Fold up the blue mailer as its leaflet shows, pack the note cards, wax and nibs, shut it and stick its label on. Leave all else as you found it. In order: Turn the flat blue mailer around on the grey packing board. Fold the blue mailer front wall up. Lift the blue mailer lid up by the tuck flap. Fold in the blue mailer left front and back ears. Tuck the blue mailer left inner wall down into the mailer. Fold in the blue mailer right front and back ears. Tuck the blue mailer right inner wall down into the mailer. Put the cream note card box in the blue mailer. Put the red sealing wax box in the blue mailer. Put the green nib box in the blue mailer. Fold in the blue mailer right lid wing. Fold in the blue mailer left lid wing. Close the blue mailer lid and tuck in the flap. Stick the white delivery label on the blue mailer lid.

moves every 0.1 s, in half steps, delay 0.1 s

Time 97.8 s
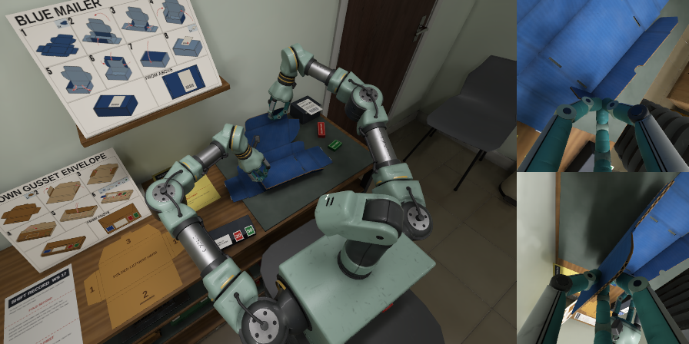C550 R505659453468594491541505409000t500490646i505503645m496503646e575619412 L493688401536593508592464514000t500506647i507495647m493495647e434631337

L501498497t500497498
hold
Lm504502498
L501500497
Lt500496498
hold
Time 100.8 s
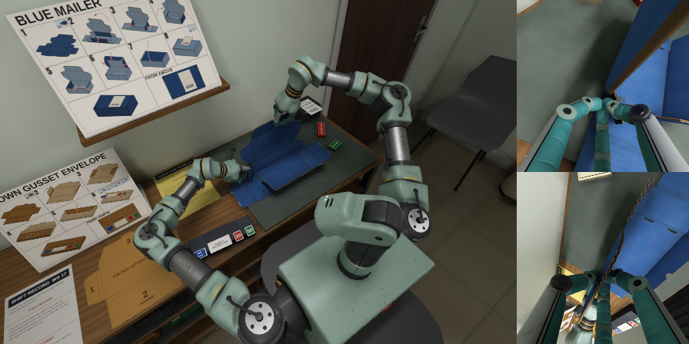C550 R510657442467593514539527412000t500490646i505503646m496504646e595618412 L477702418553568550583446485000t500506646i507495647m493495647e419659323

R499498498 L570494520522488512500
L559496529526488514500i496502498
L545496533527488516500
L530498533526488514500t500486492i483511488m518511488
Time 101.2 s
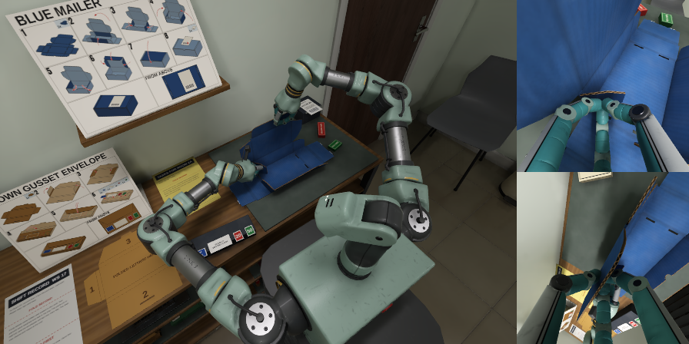C550 R510657442467593514539527412000t500490646i505503645m496503646e594618411 L488702422544564563588456484000t500506646i506494647m493495647e421656326

L518498529522488512500t500475483i470518473m531518473
L509498518514492507500t500469476i465522463m536521463
Lt500470477i466521464
hold
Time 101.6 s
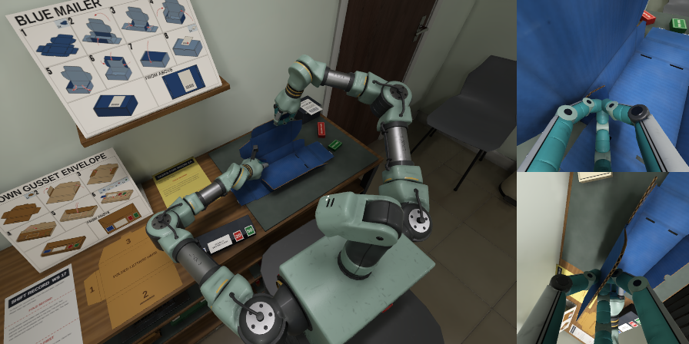C550 R510657442467593514539527412000t500490646i505503645m496503646e594618411 L491702427535559573592463485000t500504645i504495646m494496646e425660330

L497496495
L493482478t500476482i471518472m531518472
L489462460t500481487i477515480m524514480
L483438454t500488492i484510488m517509488
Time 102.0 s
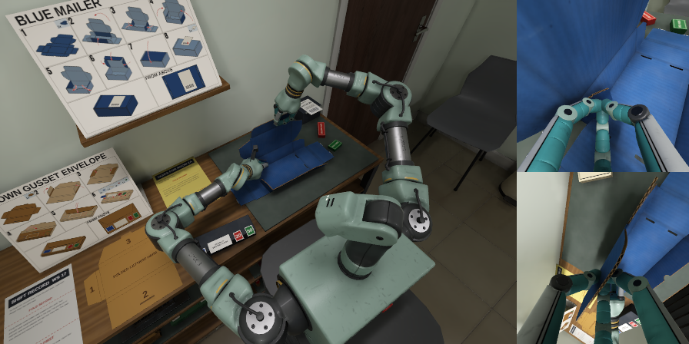C550 R510657442467593514539527412000t500490646i505503645m496503646e594618411 L490700425535559573592464485000t500504645i504495646m494496646e424660330

L484428463t500494496i492505494m509505494
L489444479t500499499i499501499m503501499
Lt500499499
Lm503501498
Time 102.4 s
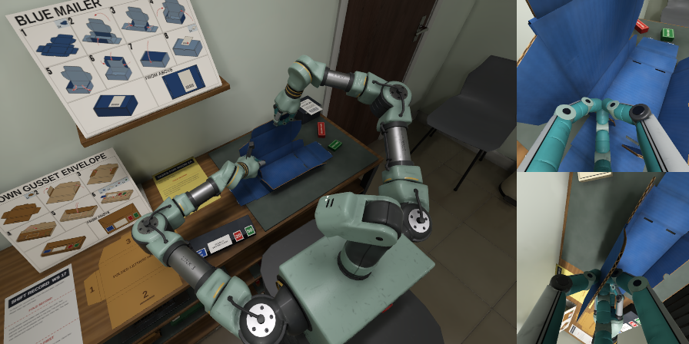C550 R510657442467593514539527412000t500490646i505503645m496504646e594618412 L488690420535559573592464485000t500506646i506494646m493495647e420653325

hold
hold
Li497502498m504501498
hold
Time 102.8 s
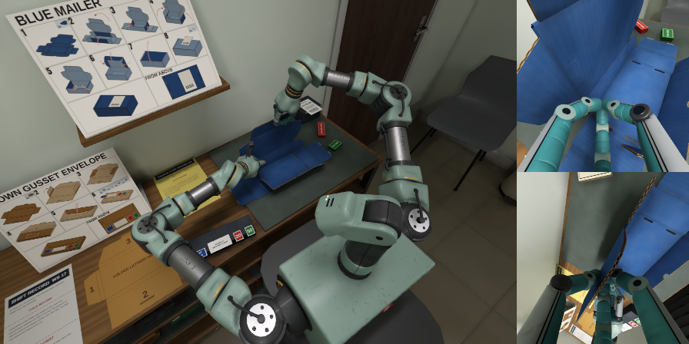C550 R510657442467593514539527412000t500490646i505503645m496504646e594618412 L488690420535559573592464485000t500506646i506494646m493495646e420652325

hold
L474498478487486480500
L449500461473474458500
L425502446462462441500
L423504442460462438500t500497498i496502498
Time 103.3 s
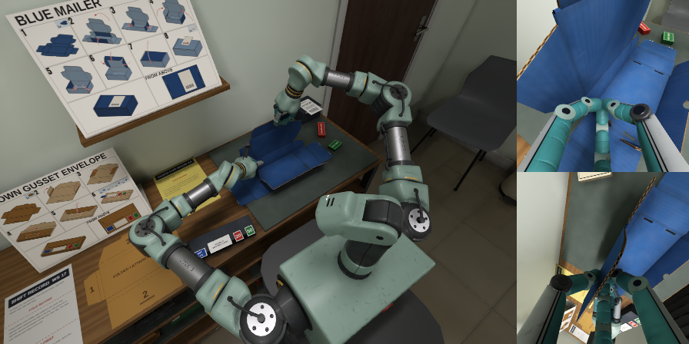C550 R510657442467593514539527412000t500490646i505503645m496504646e594618411 L484690417536560571589454494000t500506646i506494646m493495646e417653321

L423504442458460439500
R501496497 L425504446457460440500t500497499e466516429
R505478492 L425504446456460443500
R509456485 L427504445455460444500m505502498
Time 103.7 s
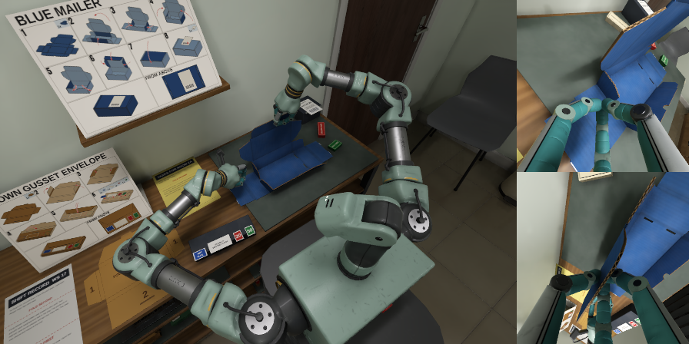C550 R510657442467593514539527412000t500490646i505503645m496504646e594618411 L471691407543562566563427528000t500506646i506494646m493495646e410658308

R514438474 L427504445453460445500
R517432468 L427504445453460445500
R520436464 L427504445452458447500
R520444464 L431504447453460452500
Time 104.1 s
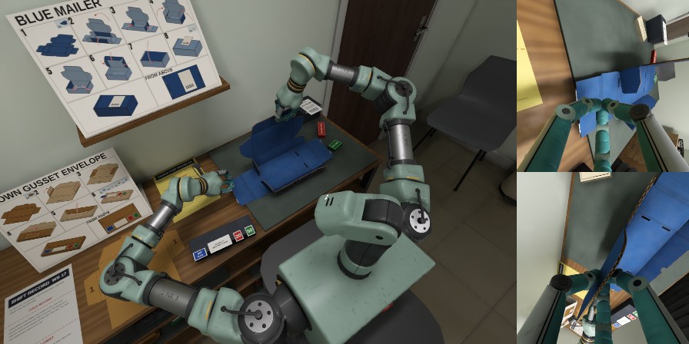C550 R512648439467593514539527412000t500490646i505503645m496504646e596613409 L458693398549564559525424560000t500506646i506494646m493495647e406660296

R520454468 L453502464467472467500
R516464473 Lt500497499
R513478482 L498498497
hold
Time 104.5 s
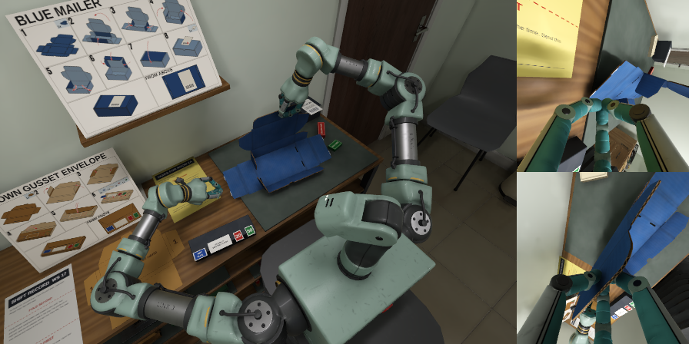C550 R515640433467593514539527412000t500490645i505503645m496503646e599608407 L449693391553564555496437577000t500506646i506494646m493495647e404660289

hold
Lt500497498
hold
hold
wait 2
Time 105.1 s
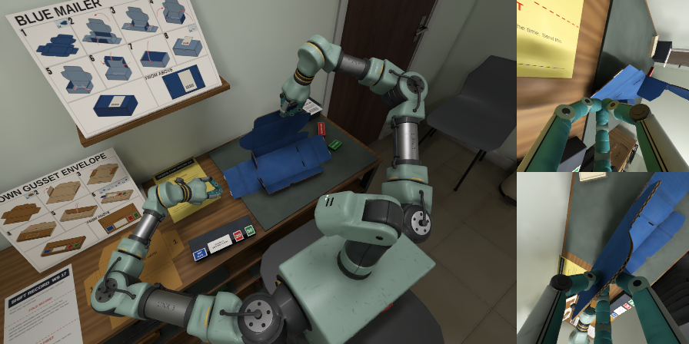C550 R515639432467593514539527412000t500490645i505503645m496503646e599607406 L449693391553564555496437577000t500506646i506494646m493495647e404660289

R503498501
L504496500i495502498
hold
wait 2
L485518540500510500500
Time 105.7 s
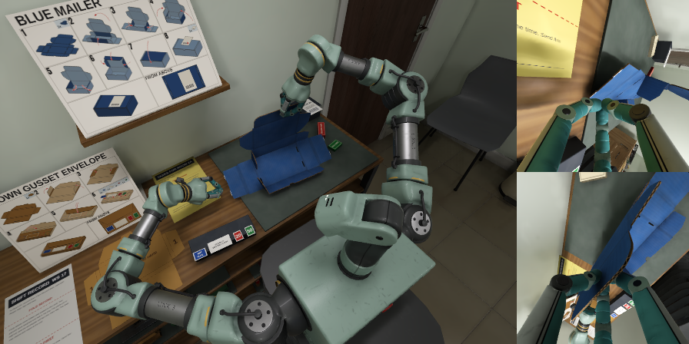C550 R516639432467593514539527412000t500490645i505503645m496503646e599608406 L449693391553564555496437577000t500506646i506494646m493495647e404660289

L471538580500520500500
L476558589499522498500
L499562558
L523552525
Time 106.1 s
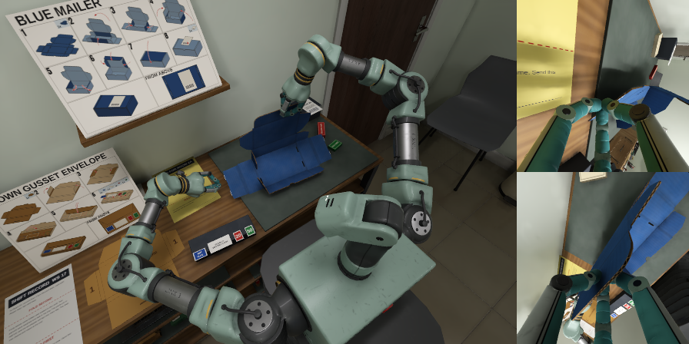C550 R515639433467593514539527412000t500490645i505503645m496503646e599608406 L445700403559564549503437578000t500506646i506494646m493495647e408663301

L536534512
L544514513
R502496496 L546504516
L548500519
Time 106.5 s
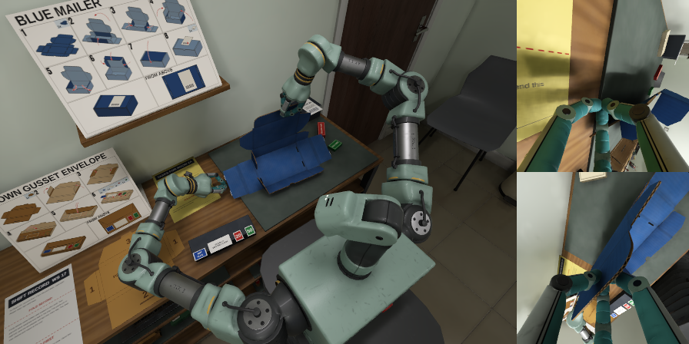C550 R516639432467593514539527412000t500490645i505503645m496503646e599607406 L451707406559564549504437578000t500506646i506494646m493495647e411667306

L543498520
R495516508503500501500 L535496513
R490538518506498501500 L521494508
R484560531507498503500 L510494501
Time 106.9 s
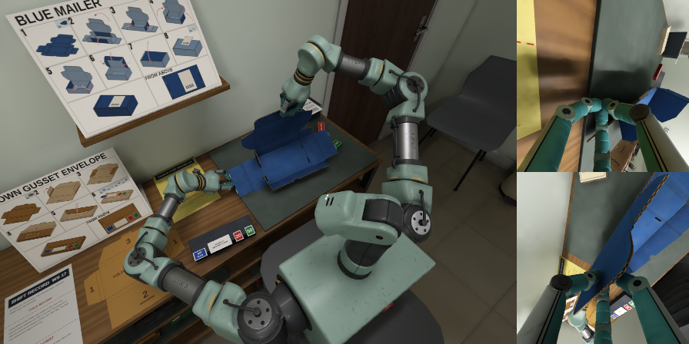C550 R515640433467593515539528412000t500490645i505503645m496503646e599608406 L458707409559564549504437578000t500506646i506494646m493494647e413668310

R483566537508498505500 L504492500
R481568538508500505500 L503490498t500489495i487508492m514508492
R481566538508498505500 L503486498t500479488i475516480m526515480
R486550526507498503500 Lt500471478i465521465m536521465
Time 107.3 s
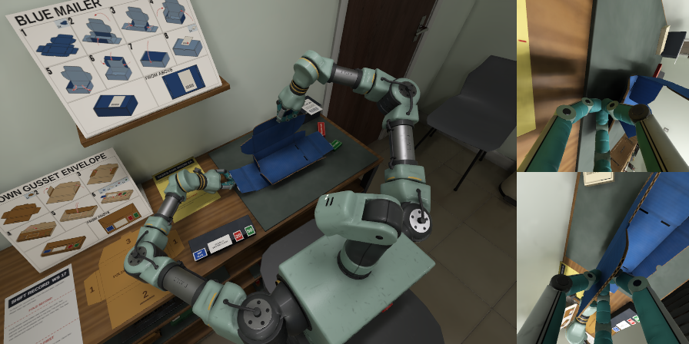C550 R512652440465592518539532414000t500490645i505503645m496503646e599615410 L459706409559564549504437578000t500504646i505494646m494495646e413668311

R493526514 L501490497t500471477i465522464m536521463
hold
Lm535522464
Lt500473478i467522465m535521464
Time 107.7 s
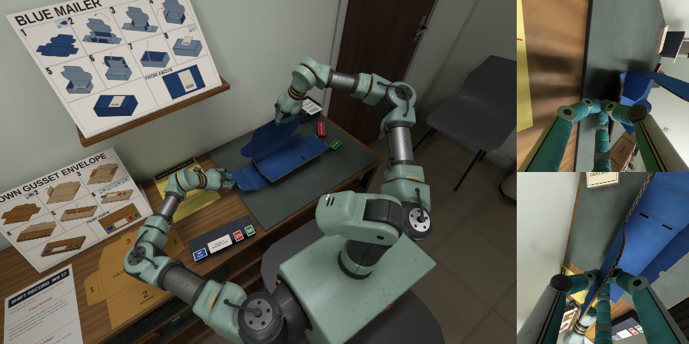C550 R511657443464591520540535415000t500490646i506502645m496504646e598619412 L459705409559564549504437578000t500503645i504494646m494495646e413667311

Lt500478484i472518474m529517474
Lt500484489i479514482m523513482
Lt500490493i486510489m515509489
Lt500497497i494505495m507504495
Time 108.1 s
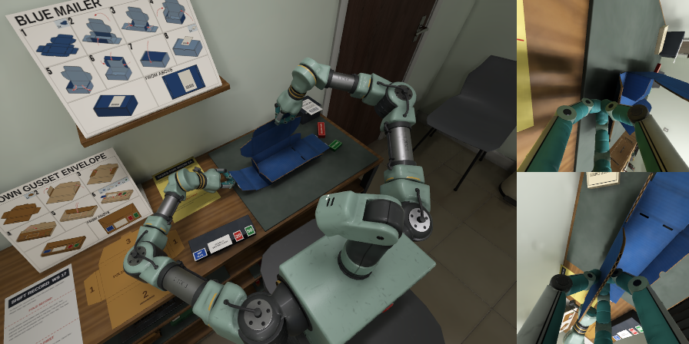C550 R511656443464591520540535415000t500490646i506502645m496504646e598619412 L459705409559564549504437578000t500503645i505494646m494495646e413667311

L503496498t500500499i497502498m503501498
L510486496t500512501i508496501m493495501
L517476496501500502500t500528502i523487502m478487502
L526468500502498503500t500536501i530483501m471482501
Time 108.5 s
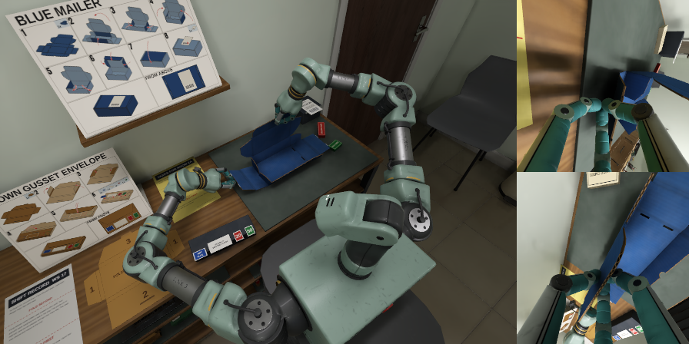C550 R511656443464591520540535415000t500490646i505503645m496503646e598619412 L459704409559564549504437578007t500510645i509492646m490492647e413667310

L533466503502496503500t500529500m477487500
L538462507502496503500t500520499i513494499
L544460510505496504500i504499499m496498499
L554462511505496504500m499500500
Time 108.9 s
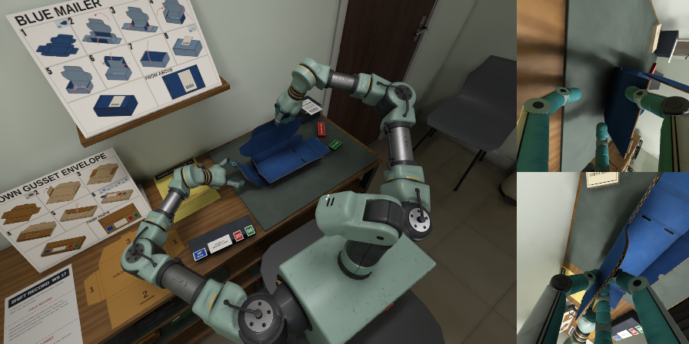C550 R511657443464591520540534415000t500490645i505503645m496503646e598619412 L465698410557565551503436577070t500545646i536477647m464477647e413663311

L561466511505496504500t500502500i500501500m500501500
L562472512505496504500t500499500
L560476516505496504500t500498501i500501500
R496500493500500500500 L564478523505498504500t500502502m501501499
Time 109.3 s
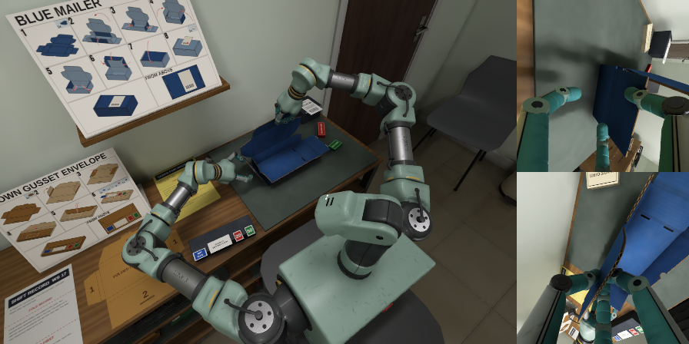C550 R511657444464591521539535415000t500490646i506502645m497503645e598619412 L473693412553565555502435576066t500539644i536478647m464478647e414660315

L565478527505498504500t500508503
R494508490m532479465 L560480528506500506500t500515505i499501500m501501500
Rm529480467 L552480526508500505500t500521505m500501500e526480540
Rm524481472 L536480520509500506500t500525505e518480529
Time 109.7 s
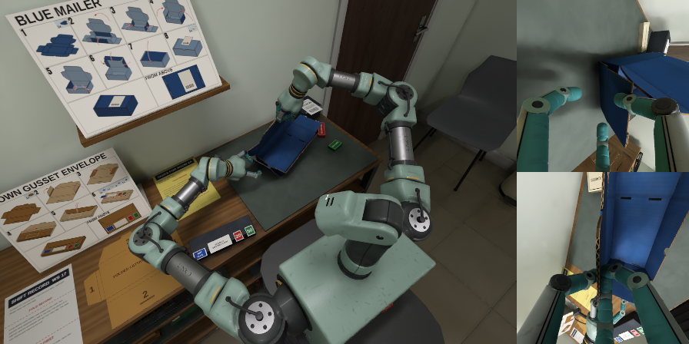C550 R512656445464591522538536415005t500489646i513496646m507501641e599618411 L481692416550565557500434575055t500525643i536479647m465479647e417658320

L523486509t500531506e511486517
L496494493507502507500t500535506e497498495
L469502477t500539505
Ri457489464 L448514467504502507500t500539503
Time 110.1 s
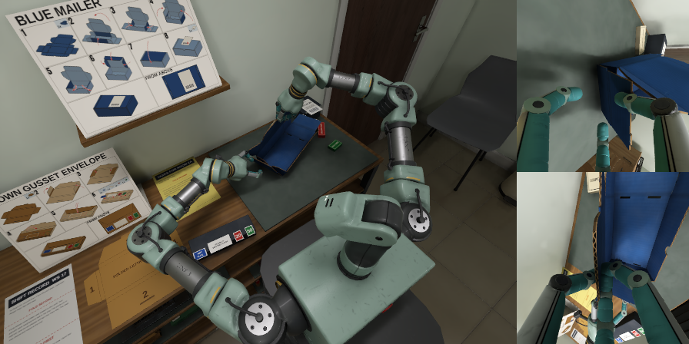C550 R511656444464591522538536414007t500489646i514495646m508500640e599618411 L481692416548564560500431573061t500533646i535479647m465480647e417656320

L433532458t500522499
L435544458t500508499
L445548462t500498500
L469542463t500484500
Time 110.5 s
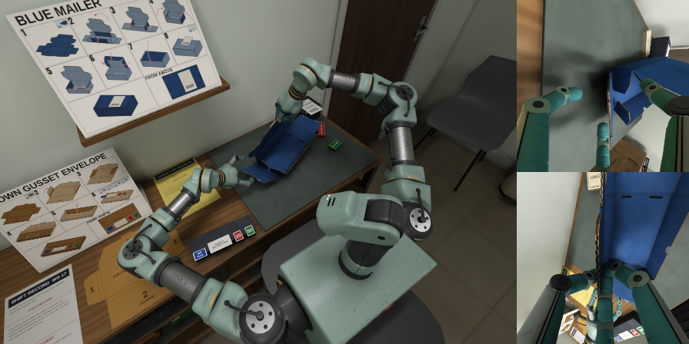C550 R511656444464591522538536415007t500489646i514495646m508501640e598618412 L471697409547564561502430572081t500565647i535479647m465480647e412659312

L492532462t500479500
L514518455t500483499
L525508451t500491499
L528502451
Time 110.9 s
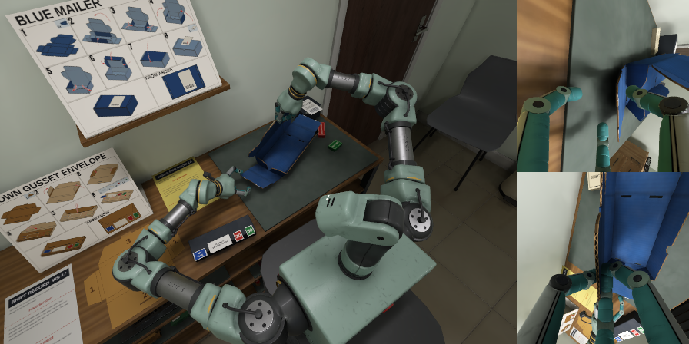C550 R511656444464591522538536415007t500489646i514495646m508501640e598618412 L470703402547564561502430572067t500543647i535479647m465480647e410663305

L525500461
L515500476t500499500
L507498488
hold
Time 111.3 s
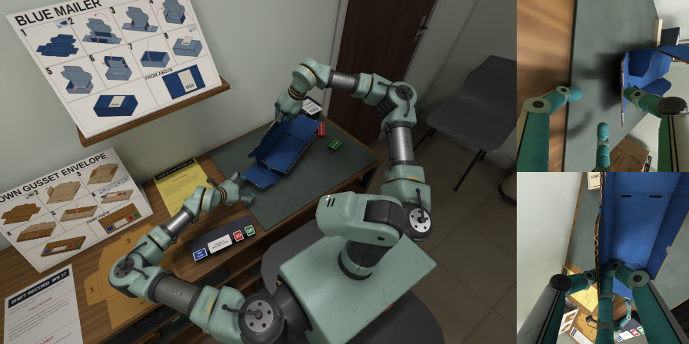C550 R511656443464591522538536415007t500489646i514495646m508501640e598618412 L473703396546564561502430572066t500541646i535479647m465480647e408664301

hold
L515464483497496499500t500499500i499501500m501501500
L535432473493490497500t500490500i491505500m509505500
L569416482488482496500t500488500i490506500m510506500
L599428506482474495500t500495500i496503500m504502500e539446594
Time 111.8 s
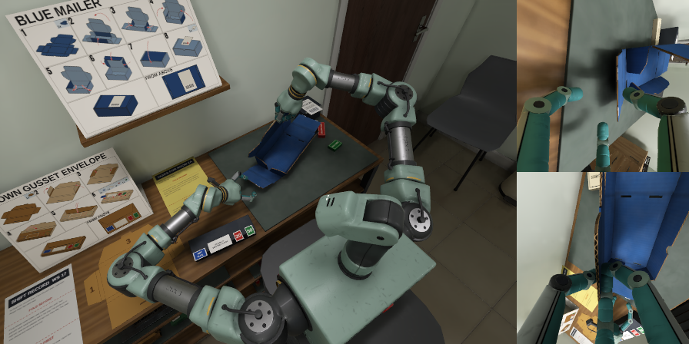C550 R511656444464591522538536415007t500489646i514495646m508501640e598618412 L476699394546565561500432573060t500538647i533481647m467481647e408661301

L620440528480470494500t500491497i488507496m512507496e558446624
L625444536480468494500t500497500i497502500m503502500e576442634
L624444535481468493500t500491497i489506496m511506496e589442628
L624446535482466495500t500481492i477513488m522513488
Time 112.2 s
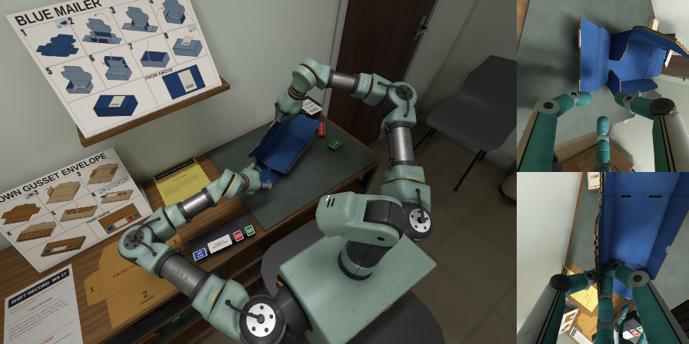C550 R511656444464591522538536415007t500489646i514495646m508501640e598618412 L494687397538570560485440579036t500526645i522487645m478487645e416651320

L624456537481460493500t500498500i496502499m504502499
L620470547480452491500t500509504i510494505m490494505
L606504558479440490500
L587538570478432488500
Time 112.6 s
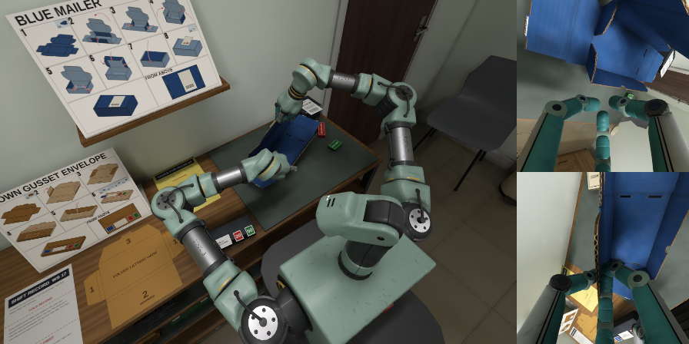C550 R511656444464591522538536415007t500489646i514495646m508501640e598619412 L516680405527576559464451579021t500521644i514491643m485491643e436641341

L562570574482434490500
L541580571487442491500
L518560548492464495500
hold
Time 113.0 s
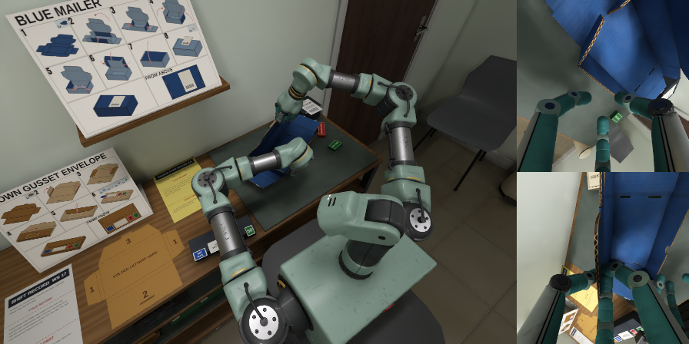C550 R511656444463591521538536415007t500489646i514495646m508501640e598619412 L528689418509582556433463564038t500527646i523486647m477486646e459643355

L497504502
L498498497502500499500
hold
hold
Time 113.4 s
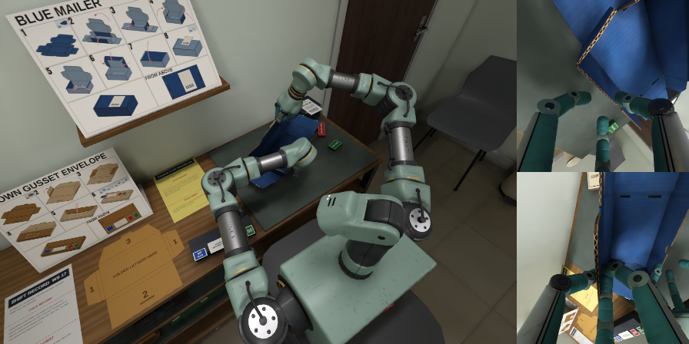C550 R511656443464591522538536415007t500489646i514495646m508501640e598619412 L529693421505583556428465560038t500527646i523486647m477486646e463645357

L494510506499498503500t500496500i497502500m503502500
L489522512500498504500t500495500i496503500m504502500
Ri458488465m522482472 L485530517t500495500i496503500m504502500
L486530516t500495500i496503500m504502500
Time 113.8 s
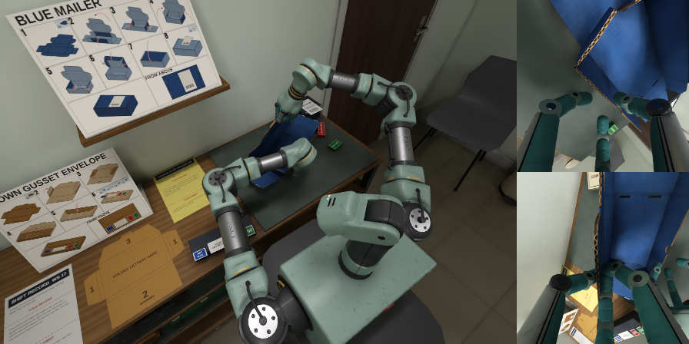C550 R511656444463591521539536415007t500489646i514495646m508501640e598619412 L528695422504583556428464559033t500524646i521488647m479487646e463646357

L487524513t500495500i496502500m504503500
L489520509t500495500i495502500m504503500
L492508505t500495500i495502500m504503500
Lt500495500i495503500m504502500
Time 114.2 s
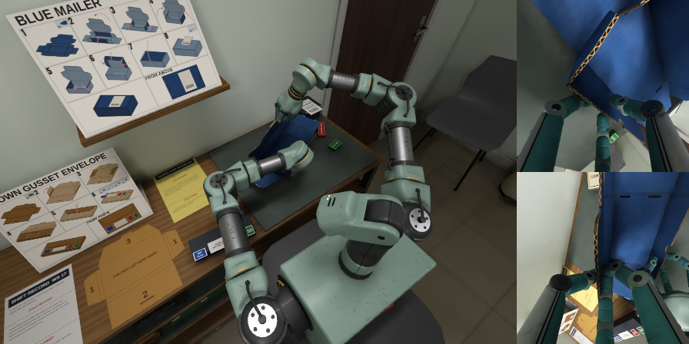C550 R511656444463591521539536415007t500489646i514495646m508501640e598619412 L526700425503583556428463559022t500518646i516491647m483490647e463650357

L497498499t500495500i495503500m504502500
Lt500495500i495503500m504502500
L497498499t500495500i495503500m504502500
Lt500501500i495503500m505503500
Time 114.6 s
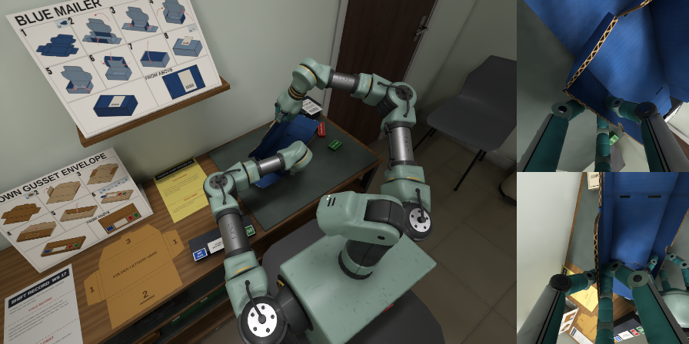C550 R511656444463591521539536415007t500489646i514495646m508501640e598619412 L526701425503583556428463559010t500512647i511494647m488493647e463650357

Lt500501500i495504499m505503500
R496504493 L498496497i495504499m505503500
R489494490500496496500 L492488488500504500500m505503500
R480484487501494494500 L487480475500508500500t500487494i484510489m514508490
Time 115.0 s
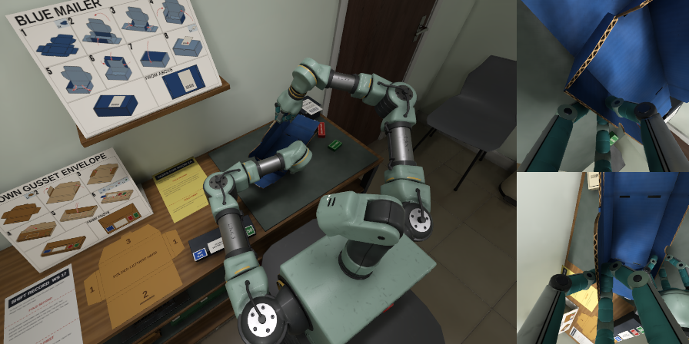C550 R511656444463591521539536415007t500489646i514495646m508501640e598619412 L525701425503583556428463559004t500513647i507495648m492496647e463651357

R476476485500494493500 L479476464498514501500t500476485i471517475m527516476
R475472483i457488464 L476476456497516502500t500469477i464522461m535519462
R482478483m522481471 L476484451495520503500t500470478m534519464
R486488483499500498500 L476492447494520506500i465521463
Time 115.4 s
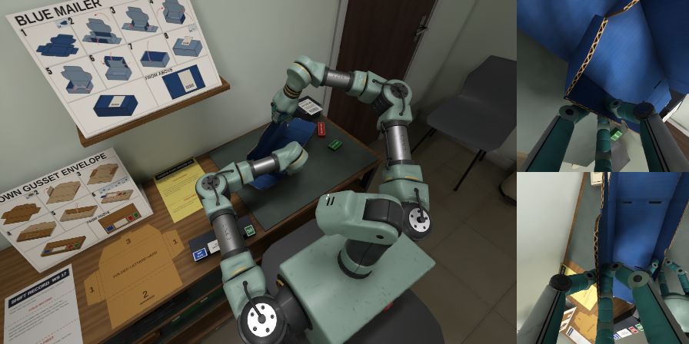C550 R507654442466592520542534416006t500489646i514496646m508501640e593616411 L522698421507583555432463564000t500510646i504496646m494498646e457648354

R489494483499502498500t500529480 L473498446494522506500
R489496483498502497500 L470500446494524506500
R490496480499504498500m523481470 L469500444493526504500
R492498479 L468500442494526506500
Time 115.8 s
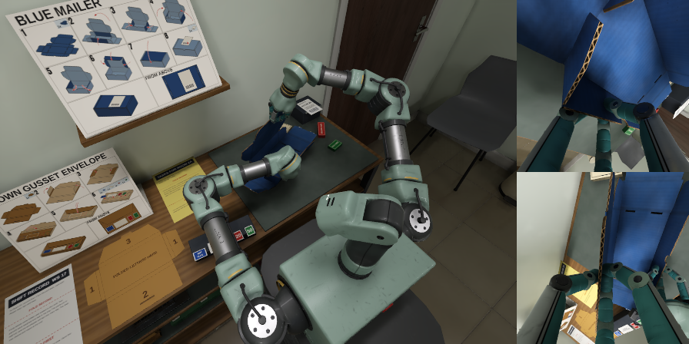C550 R505652439467592519541532415005t500490646i514497647m507501641e591614410 L518698412511585551442464573000t500509645i503496646m494498646e449647351

R494498480500504500500m523480469 L468500442494524506500
R499498479m522481472 L469502444494524506500
R502502480500502500500 L471506447494524506500e460494471
R504508483 L473510451494524506500t500471480
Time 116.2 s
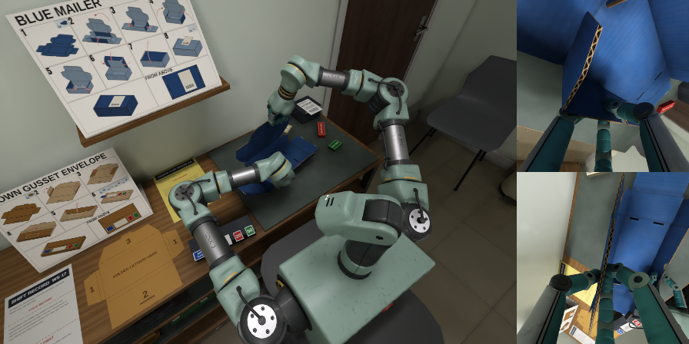C550 R504652436468593519538531413004t500490646i513498647m507502641e590614410 L513698402515588546455464582000t500509645i503496646m494498646e441646345

R505514490501498502500 L479514459495520508500
R507516496501496502500i458484462e510510505 L483516466496516505500
R510518501499496503500t499530479 L490518478496510505500
R511518502 L494520487496504505500
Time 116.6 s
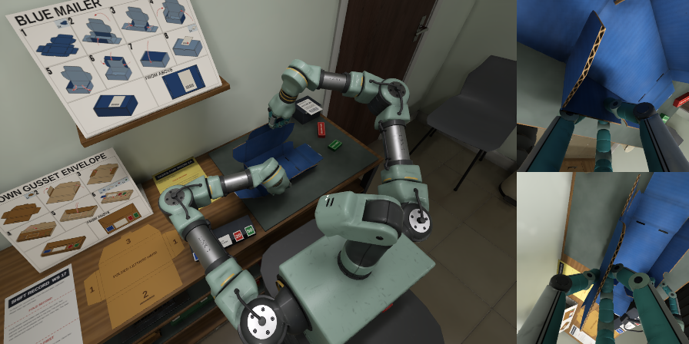C550 R504654434467593518538531413005t500489646i513499647m506503641e592615411 L509700395517589542468465588000t500510646i503496646m494498646e436645341

R509514504499498503500 L498520494m535519465
L500516496i466521463
Li465521462
Lt500472480
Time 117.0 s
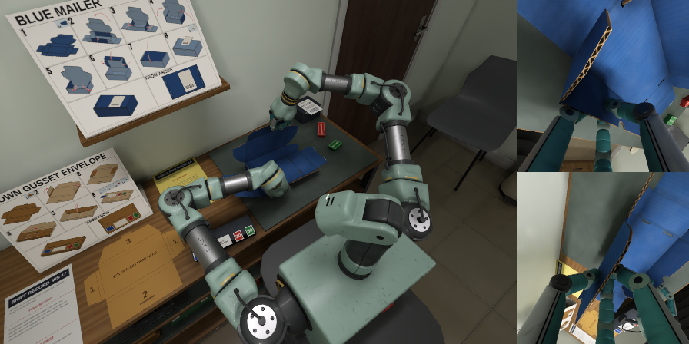C550 R505657434466592517538530413004t500489646i512500647m506503642e593616411 L508703394516590541470464589000t500509645i504496646m494497646e436645341

hold
hold
R500498504503486501500 Lt500485492i479512484m520511485
R494500509503476501500 Lt500500501i499500500m501500500
R491502515503476501500 L501506494t500501500i501499500m499499500
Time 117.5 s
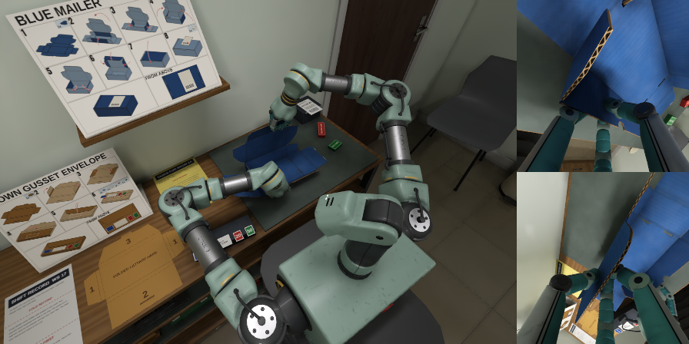C550 R505657434466592517539530413004t500489647i512500647m506503642e593617412 L508703394516590542470464589000t500510645i504496646m494497646e436645341

R490504518 Lt500502499i502499499m498499499
R493502514 L501500497t500502499i502499499m498499499
R495504508t500532477m524479470 L501494497t500505500i508497500m494497500
L503482493t500506500i509497500m494496500
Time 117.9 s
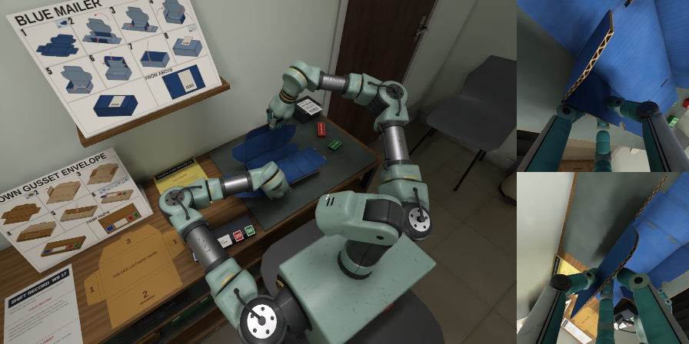C550 R504658437464592514547530417004t500488647i512500647m506504642e591618412 L509704394515590540470465589006t500514646i507494646m491496646e436646341

R500500500m524480471 L503470486t500504501i509497500
Rt500528479 L497450466505506497500i504499500m498498500
L481436448510514494500t500499500i501500500
L447440436521526489500
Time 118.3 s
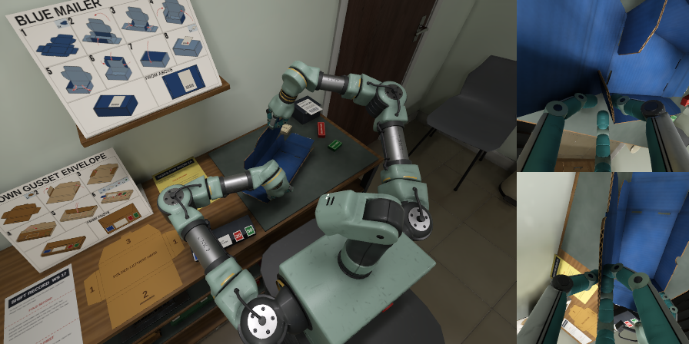C550 R503658438464592514548531418003t500491645i513498647m507503641e591618412 L509700392516590540471465589020t500520647i516491646m486492646e435643341

L415458433529536486500
L391476434535542485500t500498500
L385482436537544484500
Rt500528480 L385488443540544484500
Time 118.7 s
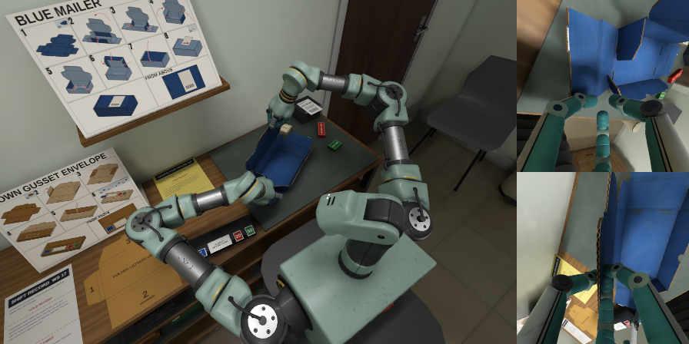C550 R503658438464592514548531418004t500491645i513498647m507503641e591618412 L497691381531581549485453587019t500518646i515491646m486492646e417646320

L386496452540542484500e432550297
L395508470536538486500e460538333
L404518488531534490500e480532380
L413524501527532490500
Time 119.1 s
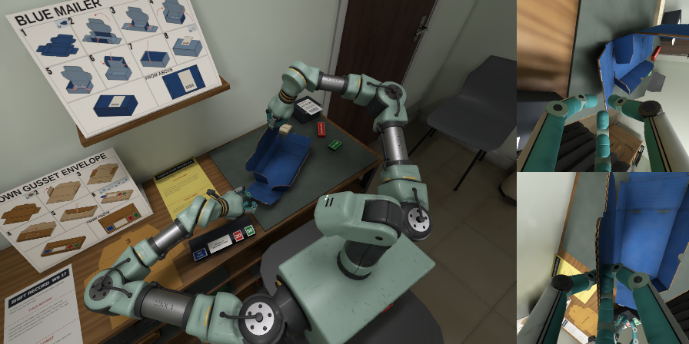C550 R503658438464592514548531418004t500491645i513498647m507503641e591618412 L478690372552565556500435576018t500517646i515491646m486491646e403655285

L416532506527530490500e502562447
Rm523480471 L416532506529530489500e509580466
L424538515531528490500e516594488
L442548535530524491500e521590525
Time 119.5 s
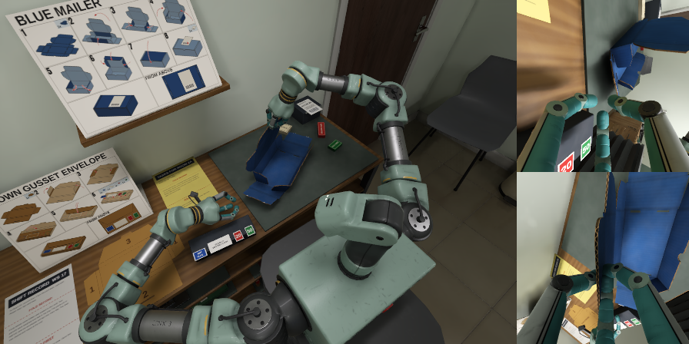C550 R503658438464592514548531418004t500491645i513498647m507503641e591618412 L463695373565552555509423563018t500517646i515491646m486491646e403665273

L479554556523518492500
L531548571
L557530563
L551512539501502502500
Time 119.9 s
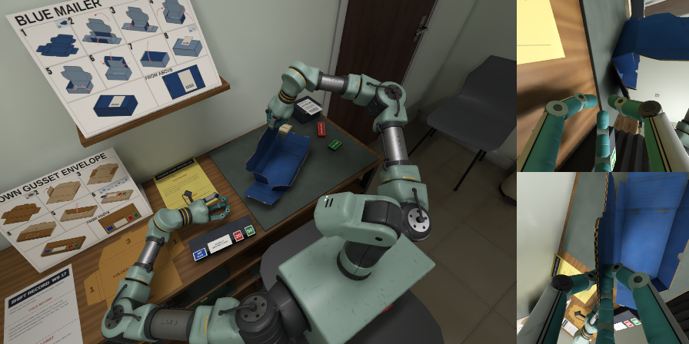C550 R503658438464592514548531418004t500491645i513498647m507502641e591618412 L456704381575540553511414550018t500517646i515491646m486491646e407678279

hold
hold
R501498497
hold
